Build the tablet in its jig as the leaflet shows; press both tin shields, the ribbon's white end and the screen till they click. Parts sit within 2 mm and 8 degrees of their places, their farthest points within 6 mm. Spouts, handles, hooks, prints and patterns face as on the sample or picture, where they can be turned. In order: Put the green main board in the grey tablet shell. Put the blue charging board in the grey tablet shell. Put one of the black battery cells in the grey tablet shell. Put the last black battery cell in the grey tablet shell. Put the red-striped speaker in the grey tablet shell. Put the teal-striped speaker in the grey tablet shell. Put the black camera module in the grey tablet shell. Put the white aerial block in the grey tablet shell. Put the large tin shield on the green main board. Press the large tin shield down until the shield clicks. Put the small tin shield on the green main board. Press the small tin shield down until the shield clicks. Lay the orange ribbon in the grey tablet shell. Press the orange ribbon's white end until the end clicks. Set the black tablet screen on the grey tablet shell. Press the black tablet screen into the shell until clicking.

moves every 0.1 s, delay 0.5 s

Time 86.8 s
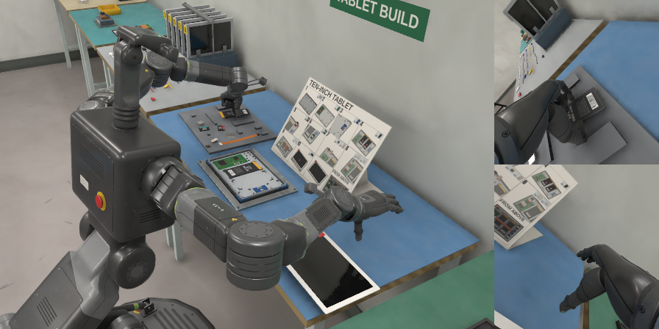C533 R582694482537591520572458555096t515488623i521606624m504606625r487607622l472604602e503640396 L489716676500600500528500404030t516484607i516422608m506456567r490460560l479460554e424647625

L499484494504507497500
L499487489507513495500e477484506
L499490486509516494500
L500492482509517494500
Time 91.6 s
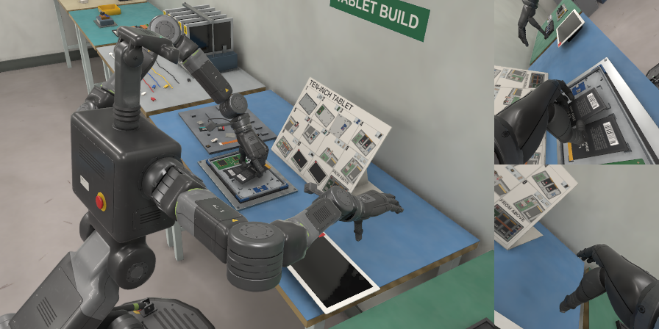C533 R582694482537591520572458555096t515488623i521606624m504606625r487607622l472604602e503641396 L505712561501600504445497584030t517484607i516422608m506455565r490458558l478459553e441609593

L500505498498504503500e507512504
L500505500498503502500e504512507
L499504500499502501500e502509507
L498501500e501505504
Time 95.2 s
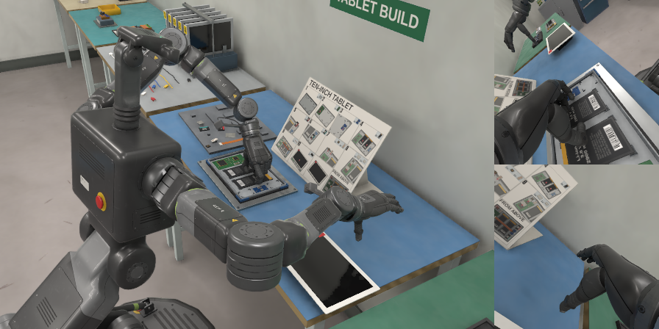C533 R582694482537591520572458555096t515488623i521606624m504606625r487607622l472604602e503641397 L505714559493600496454500589034t516487610i515420611m506457574r490460566l479461560e441621603

L499486500t500497499i500501499r500500499l500500499
L498484501500498498500t500499499r499500500l500500499e491493503
L498483503501495496500l501500500e485495509
L496486507501490492500l500500501e479491510
L494490509501486489500
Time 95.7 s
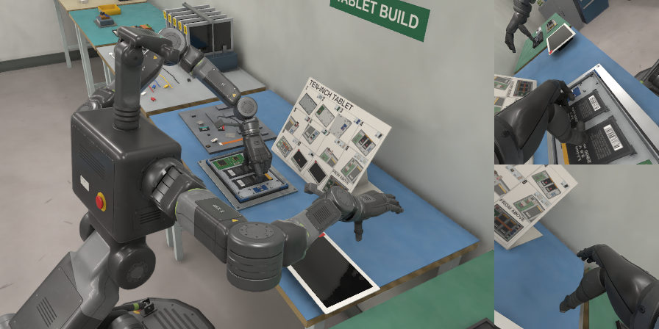C533 R582694482537591520572458555096t515488623i521606624m504606625r487607622l472604602e503640396 L505713559493600496454501589028t516483607i516424608m506457574r490460566l479461560e439621605

L492492511501484488500
L492493512502483488500
L492494513501483488500
L492494514500483488500
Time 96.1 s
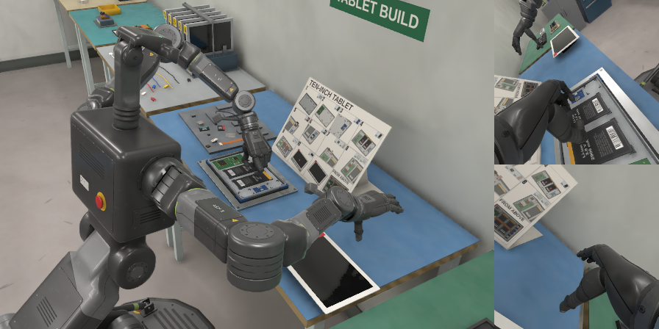C533 R582694482537591520572458555096t515488623i521606624m504606625r487607622l472604602e503641397 L505707559497600497450502586026t516482606i516425608m506457574r490460566l479461559e433618608

L492494516500483488500
L491494517500483489500
L491495518499483489500
L491496519498482490500
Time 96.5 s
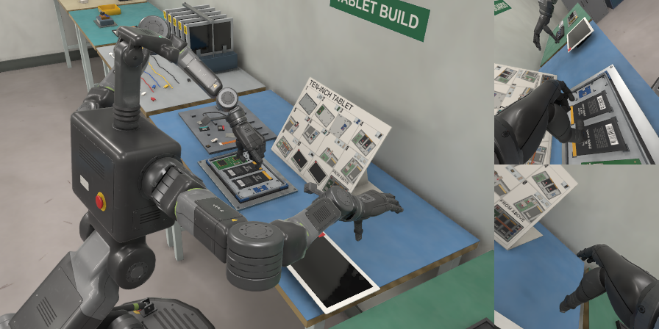C533 R582694482537591520572458555096t515488623i521606624m504606625r487607622l472604602e503641397 L503704564514599500433510573026t516482606i516425608m506457574r490460566l478461560e423612609

L491497521498482490500
L490497522498482491500e482510514
L490497523497482492500e479520520
L490498524497481493500e478525522
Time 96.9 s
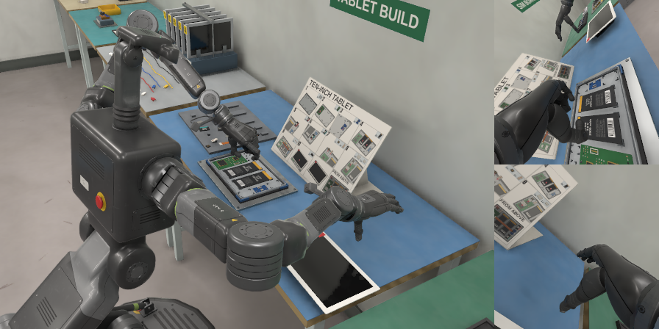C533 R582694482537591520572458555096t515488623i521606624m504606625r487607622l472604602e503641397 L500702570529595504420522556026t516482606i516425608m506457574r490460566l478461560e415609612

L490499526496480494500e478528521
L490500526496480495500e478530520
L490500527495481496500e477530518
L489501528495481497500e480531514
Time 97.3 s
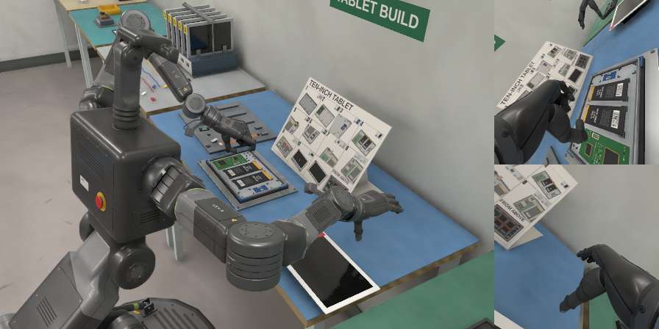C533 R582694482537591520572458555096t515488623i521606624m504606625r487607622l472604602e503641397 L497701579540591510412535533026t516482606i516425608m506457574r490460566l478461560e408614617

L489501528494480497500e480530513
L489502528494480497500e482533511
L490501529495480497500e483531510
L490501529495480497500e484530508
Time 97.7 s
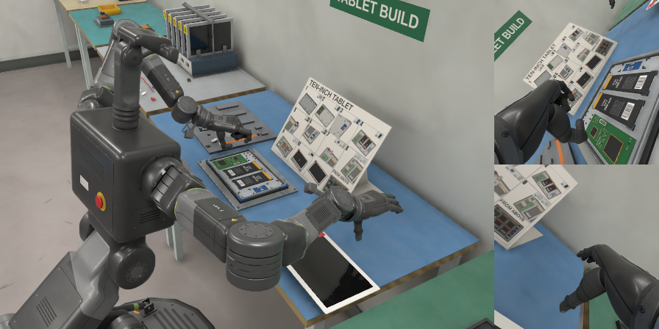C533 R582694482537591520572458555096t515488623i521606624m504606625r487607622l472604602e503641397 L494700590543589517410543506026t516482606i516425608m506457574r490460566l478461560e398626626

L490501529495480497500e489521505
L489501529495480496500e493510502
L490501528494480497500e496505501
L490501527494481497500e498504500
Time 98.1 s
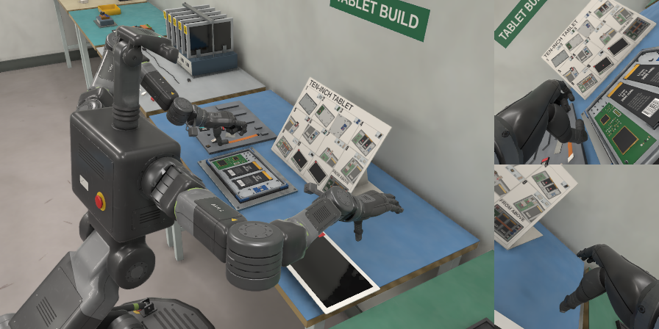C533 R582694482537591520572458555096t515488623i521606624m504606625r487607622l472604602e503641397 L490701601542588521414546479026t516482606i516425608m506457574r490460566l478461560e390638630

L491503527493481498500
L491504527493481499500
L492503525492481501500
L492503524492481502500
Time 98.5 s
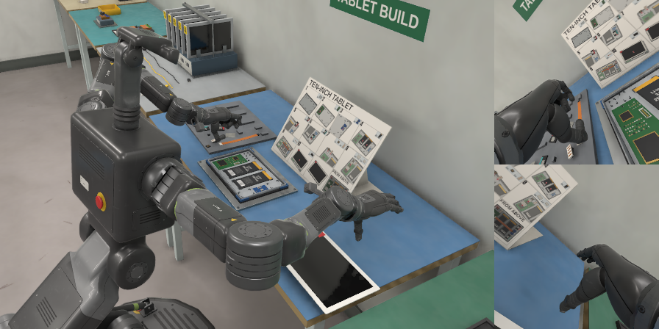C533 R582693482537591520572458555096t515488623i521606624m504606625r487607622l472604602e503640396 L486702613539588526426547452026t516482606i516425608m506457574r490460566l478461560e387644631

L493504522491481502500e507496500
L493505522491482503500e509495499
L494505521490482504500
L494505520490482504500
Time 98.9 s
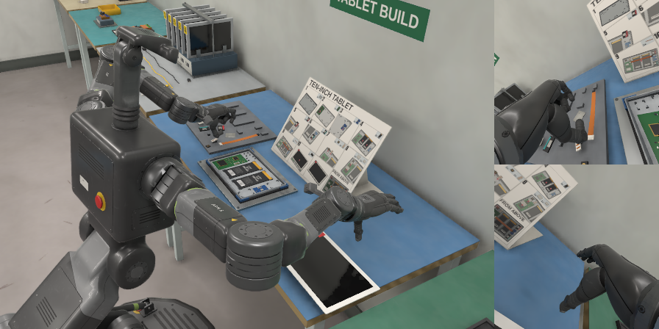C533 R582694482537591520572458555096t515488623i521606624m504606625r487607622l472604602e503641397 L482703624534590527442542430026t516482606i516425608m506457574r490460566l478461560e387645632

L494506518490482504500
L495506517491483505500
L495506516491483506500
L496507516490483507500
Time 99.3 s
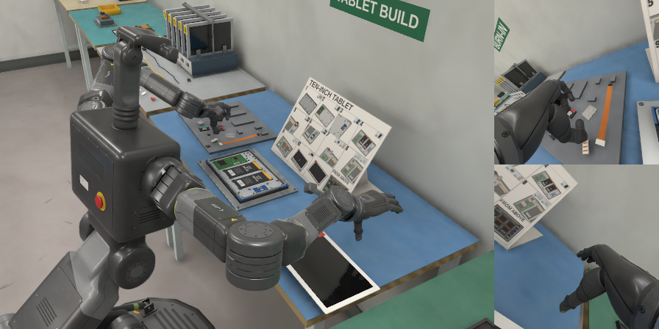C533 R582694482537591520572458555096t515488623i521606624m504606625r487607622l472604602e503641397 L479706633524594522461530413026t516482606i516425608m506457574r490460566l478461560e389644632

L496507514490483507500e518497498
L497506513491484506500
L497504509494488505500
L498503505496492503500
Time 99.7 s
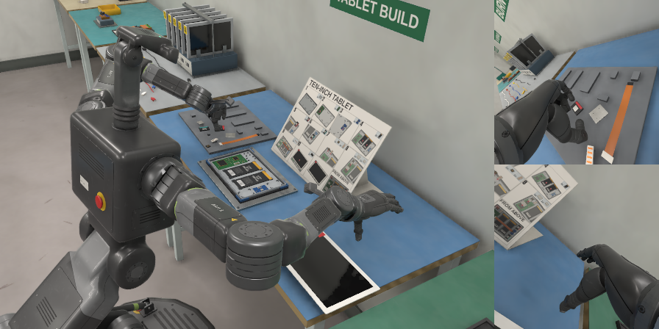C533 R582694482537591520572458555096t515488623i521606624m504606625r487607622l472604602e503641397 L477709640513598514483516403026t516482606i516425608m506457574r490460566l478461560e394644632

L498501502498496502500
hold
hold
hold
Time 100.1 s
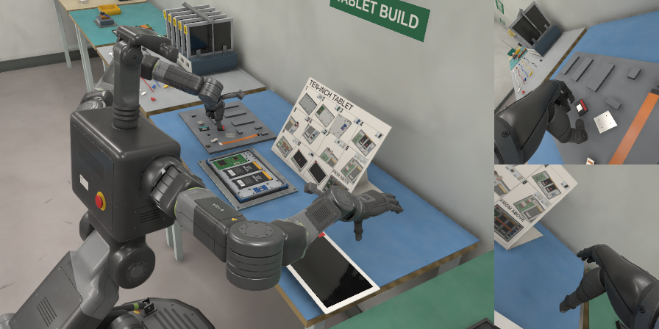C533 R582694482537591520572458555096t515488623i521606624m504606625r487607622l472604602e503641396 L476712645503600502505502400026t516482606i516425608m506457574r490460566l478461560e400644631

L500501503
L500504505
L501507507
L501509506
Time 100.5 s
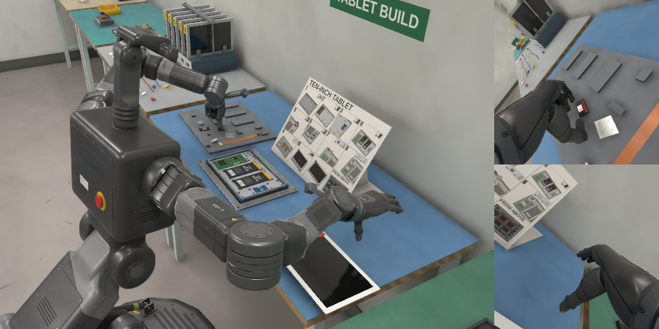C533 R582694482537591520572458555096t515488623i521606624m504606625r487607622l472604602e503641396 L475712645500600500510500401026t516482606i516425608m506457574r490460566l478461560e402644631

L500510504
L499508501
L499505500
L499503500
L499502500
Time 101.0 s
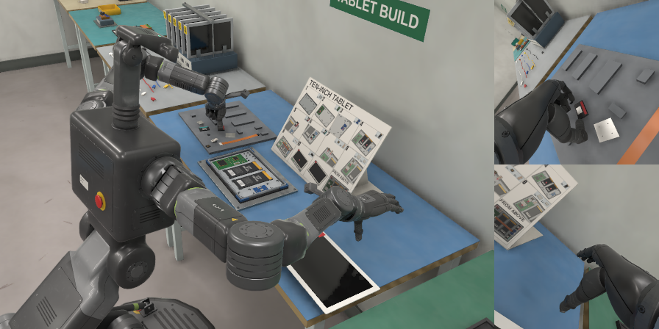C533 R582694482537591520572458555096t515488623i521606624m504606625r487607622l472604602e503641396 L476714647500600500510500400026t516482606i516425608m506457574r490460566l478461560e402646631

hold
hold
hold
Lt500496500i500505500
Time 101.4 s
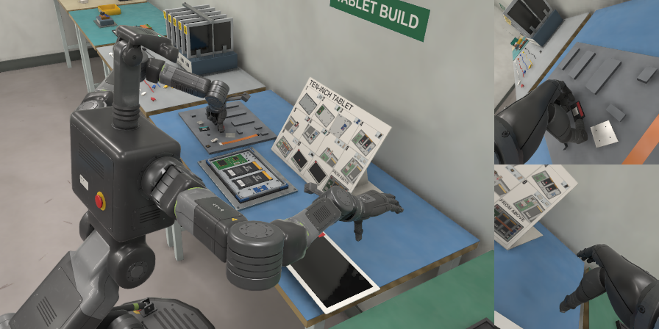C533 R582694482537591520572458555096t515488623i521606624m504606625r487607622l472604602e503640396 L476718648500600500510500400026t516482606i516425608m506457574r490460566l478461560e403647631

hold
Li500505500
Lt501498500i501505500
Lt500502500i500501500
Lt500500499i501502499m500500499r500500499l501500498
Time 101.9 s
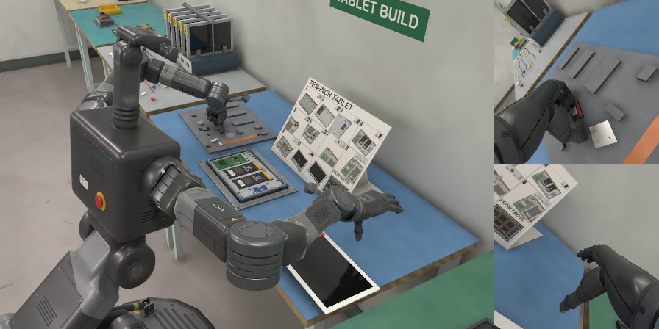C533 R582694482537591520572458555096t515488623i521606624m504606625r487607622l472604602e503641396 L476718648500600500510500400025t516481606i516425608m506457574r490460566l478461560e403647631

L498500500t499498499i500503498m500500497r500500497l501500497
Lt500497500i501504499
L499501500t500496499m500500497r500500497l501500497
L499501500t500497499m500500497r500500497
Lm500500497l501500498
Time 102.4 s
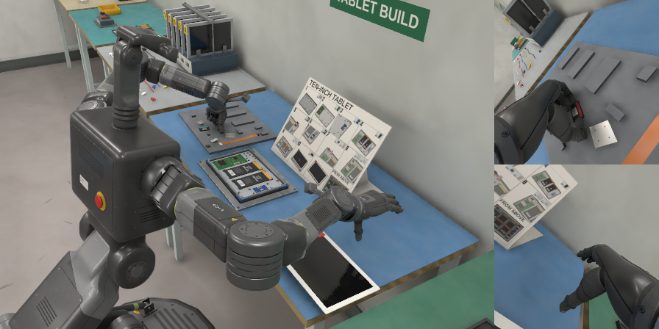C533 R582694482537591520572458555096t515488623i521606624m504606625r487607622l472604602e503641396 L476718648500600500510500400022t517480606i517430608m506457574r490460566l478461560e403647631

Li500505499m500500497r500500497l500500498
hold
Lm500500497r500499498l500499498
hold
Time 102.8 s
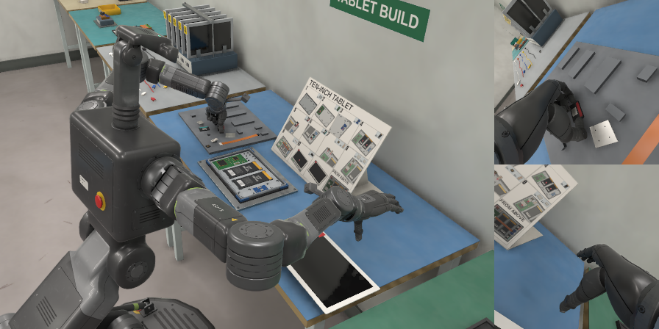C533 R582694482537591520572458555096t515488623i521606624m504606625r487607622l472604602e503641396 L476718648500600500510500400020t517479606i517430608m506457570r490460562l479461556e403647631

L499499500
L499498500m500499499r500499499l500499499
L499497501
L499494500
L499490500501500499500r500499499
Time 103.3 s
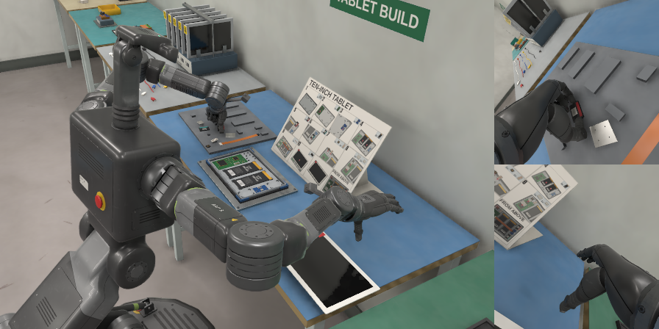C533 R582694482537591520572458555096t515488623i521606624m504606625r487607622l472604602e503641396 L476718648500600500510500400020t516478607i517430608m506457566r490460559l479460553e403647631

L499485498502501498500
L500482495504503497500
L502483489507506494500
L505486483510508491500
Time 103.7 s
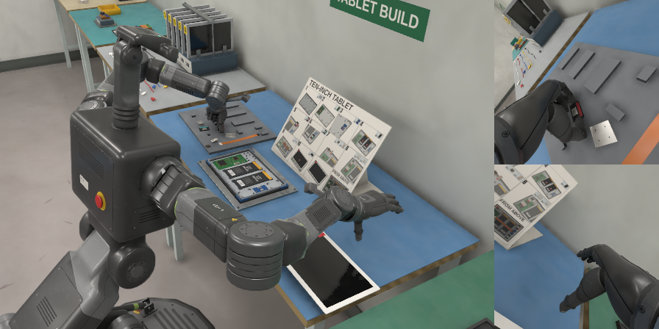C533 R582694482537591520572458555096t515488623i521606624m504606625r487607622l472604602e503641396 L476717648500600500510500400021t517478607i517430608m506456565r490459558l478459552e403647631

L507487479512509489500
L509487476512510489500e499495499
L511488471512511490500
L513489467511512490500
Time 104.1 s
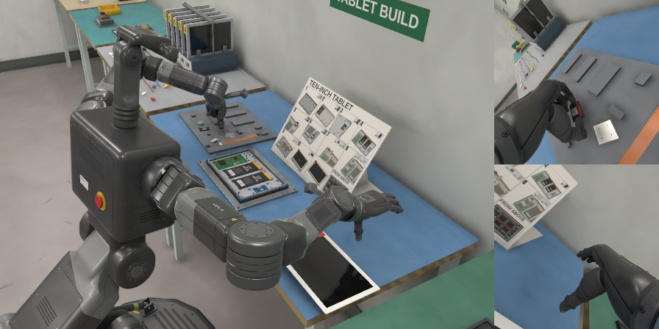C533 R582694482537591520572458555096t515488623i521606624m504606625r487607622l472604602e503640396 L477711646504600505506505400021t517478607i517430608m506456565r490458558l478459552e400645631

L515490462510513490500
L518491459508514491500e520499496
L521493454506515493500e527497494
L522495452504515496500e530497493
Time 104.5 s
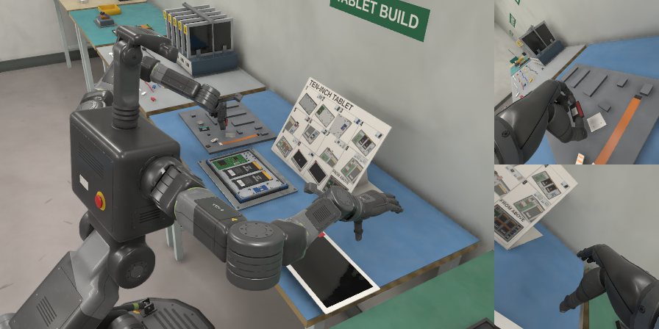C533 R582694482537591520572458555096t515488623i521606624m504606625r487607622l472604602e503640396 L482706637521596520494522403021t517478607i517430608m506456565r490458558l478459552e399643631

L523497450502515498500e533499491
L523498451501515499500e533498489
L523500452501514500500e534499488
L523500451500514500500e535499485
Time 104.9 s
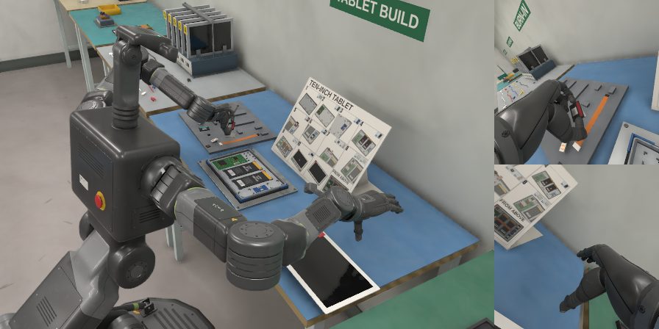C533 R582694482537591520572458555096t515488623i521606624m504606625r487607622l472604602e503641396 L490703621536590526479535409021t517478607i517430608m506456565r490458558l478459552e407643630

L524501451500514501500e535500484
L524500451500515501500e533500483
L524503452500515504500e533500480
L524504453500515507500e532499478
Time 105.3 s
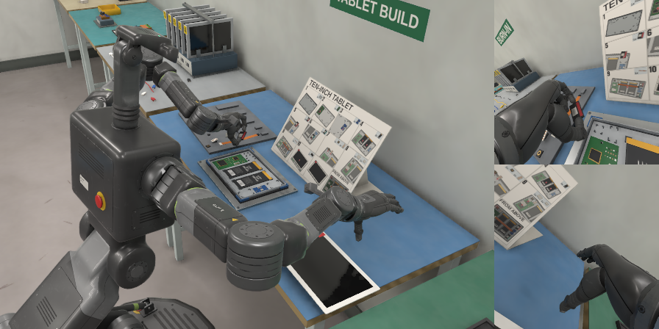C533 R582694482537591520572458555096t515488623i521606624m504606625r487607622l472604602e503640396 L499702601543588520462538416021t517478607i517430608m506456565r490458558l478459552e420642625

L523507456500515510500e530498477
L521510459501514512500e528498477
L519511465502513513500e525498478
L516511470502512514500e523498477
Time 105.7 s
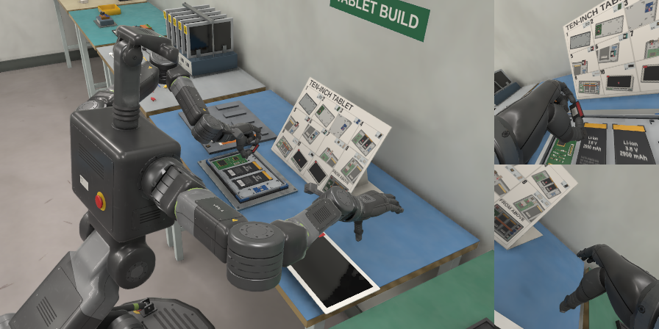C533 R582694482537591520572458555096t515488623i521606624m504606625r487607622l472604602e503641397 L510703580543590512445536425021t517478607i517430608m506456565r490458558l478459552e434643618

L514512474502512515500e520499479
L512511478503511514500e518500480
L508509485502508511500e513501485
L504505491501505507500e508500490
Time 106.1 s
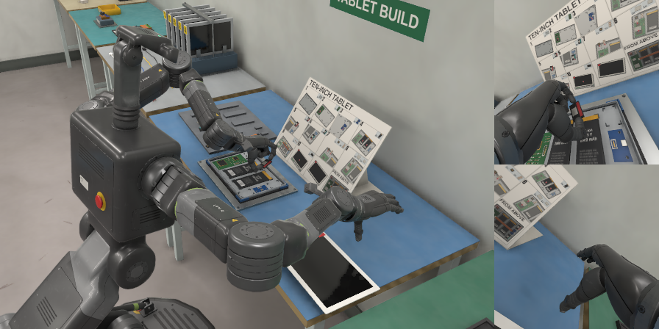C533 R582694482537591520572458555096t515488623i521606624m504606625r487607622l472604602e503641396 L518707563530595506426527438021t517478607i517430608m506456565r490458558l478459552e446642609

L501501496
L499500499
hold
hold
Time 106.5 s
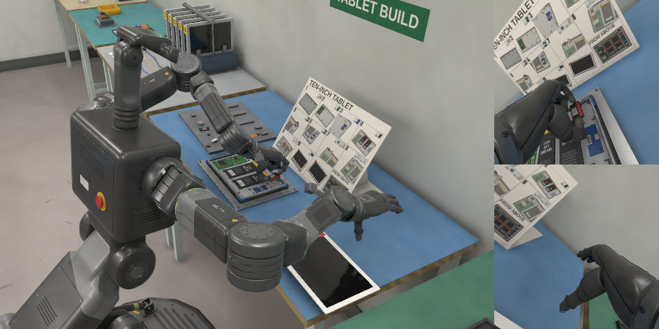C533 R582694482537591520572458555096t515488623i521606624m504606625r487607622l472604602e503641396 L523713554511599506414513451021t517478607i517430608m506456565r490458558l478459552e453642601

L499501500
L499503500500500499500
L499504499
L499504499500501499500
L499503500
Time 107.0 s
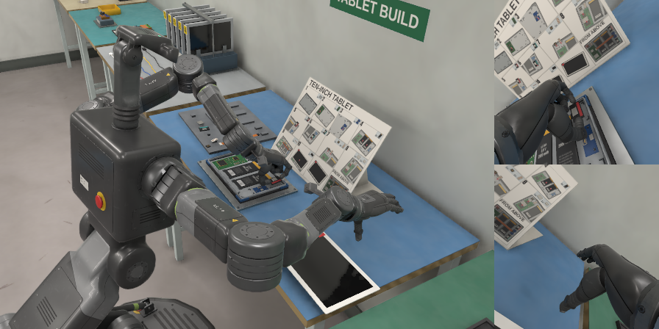C533 R582694482537591520572458555096t515488623i521606624m504606625r487607622l472604602e503641396 L523713553509599506413511452021t517478607i517430608m506456565r490458558l478459552e453642600

hold
L499500499
hold
L498499498497500498500
